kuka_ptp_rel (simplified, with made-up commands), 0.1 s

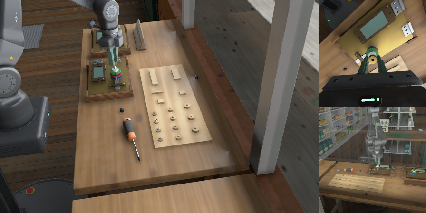R joints -32 30 97 1 52 -118, 459 172 110, 0 1 -100, 51 86 0, 24. Torso joints 503. Base. Camera 480 -1080 815, 10 79 -61, 99 -16 -4

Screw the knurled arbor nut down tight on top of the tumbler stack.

PTP_REL {A1 0.06, A2 -0.05, A3 0.05, A4 0.00, A5 -0.01, A6 -0.06}
GRIP(14.3)
